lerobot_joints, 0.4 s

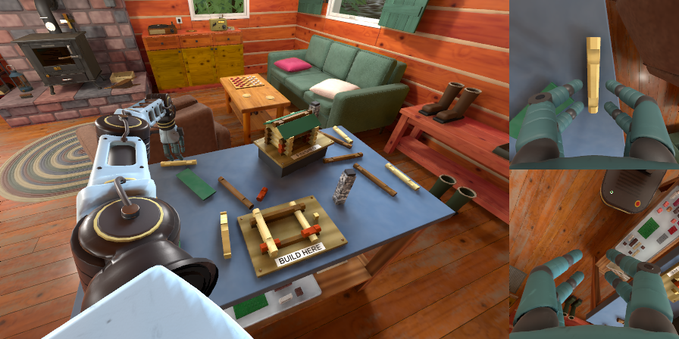R joints 93 54 -82 121 -84 98 138, 396 -174 190, 1 -1 -100, -34 94 -1, 32, tips 19 -24 131, 19 24 131, -19 24 131, -19 -24 131. L joints 72 84 -91 32 -75 75 2, 288 777 61, 4 6 -100, 56 82 7, 31, tips 19 23 131, 19 -24 131, -19 -24 131, -19 23 131. Torso joints 665. Base. Head 50 42. Camera 106 66 572, 48 57 -67, 77 -64 0
{"right_j1.pos": 92.8, "right_j2.pos": 54.2, "right_j3.pos": -82.1, "right_j4.pos": 121.4, "right_j5.pos": -83.9, "right_j6.pos": 97.9, "right_j7.pos": 137.8, "right_grip.pos": 28, "right_thumb_x.pos": 18.6, "right_thumb_y.pos": -23.6, "right_thumb_z.pos": 130.9, "right_index_x.pos": 18.6, "right_index_y.pos": 24.1, "right_index_z.pos": 131.1, "right_middle_x.pos": -18.6, "right_middle_y.pos": 23.6, "right_middle_z.pos": 130.9, "right_ring_x.pos": -18.6, "right_ring_y.pos": -23.5, "right_ring_z.pos": 130.8, "left_j1.pos": 71.6, "left_j2.pos": 84.0, "left_j3.pos": -90.6, "left_j4.pos": 31.5, "left_j5.pos": -74.8, "left_j6.pos": 74.6, "left_j7.pos": 1.7, "left_grip.pos": 27, "left_thumb_x.pos": 18.6, "left_thumb_y.pos": 23.3, "left_thumb_z.pos": 131.3, "left_index_x.pos": 18.6, "left_index_y.pos": -23.6, "left_index_z.pos": 131.3, "left_middle_x.pos": -18.6, "left_middle_y.pos": -23.6, "left_middle_z.pos": 131.0, "left_ring_x.pos": -18.6, "left_ring_y.pos": 23.4, "left_ring_z.pos": 130.8, "t1.pos": 664.9, "forward.pos": 0.0, "left.pos": 0.0, "turn_left.pos": 0.0, "pan.pos": 50.1, "tilt.pos": 42.0}

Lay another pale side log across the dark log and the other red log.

{"right_j1.pos": 92.8, "right_j2.pos": 54.1, "right_j3.pos": -82.1, "right_j4.pos": 121.3, "right_j5.pos": -83.9, "right_j6.pos": 97.9, "right_j7.pos": 137.8, "right_grip.pos": 28, "right_thumb_x.pos": 18.6, "right_thumb_y.pos": -23.9, "right_thumb_z.pos": 130.8, "right_index_x.pos": 18.6, "right_index_y.pos": 24.0, "right_index_z.pos": 131.0, "right_middle_x.pos": -18.6, "right_middle_y.pos": 23.5, "right_middle_z.pos": 130.9, "right_ring_x.pos": -18.6, "right_ring_y.pos": -24.5, "right_ring_z.pos": 130.7, "left_j1.pos": 66.7, "left_j2.pos": 80.1, "left_j3.pos": -91.4, "left_j4.pos": 26.2, "left_j5.pos": -69.6, "left_j6.pos": 71.9, "left_j7.pos": -0.7, "left_grip.pos": 28, "left_thumb_x.pos": 18.6, "left_thumb_y.pos": 23.5, "left_thumb_z.pos": 131.3, "left_index_x.pos": 18.6, "left_index_y.pos": -24.2, "left_index_z.pos": 131.4, "left_middle_x.pos": -18.6, "left_middle_y.pos": -23.8, "left_middle_z.pos": 130.9, "left_ring_x.pos": -18.6, "left_ring_y.pos": 23.0, "left_ring_z.pos": 130.8, "t1.pos": 664.9, "forward.pos": 0.0, "left.pos": 0.1, "turn_left.pos": 0.0, "pan.pos": 50.1, "tilt.pos": 42.0}
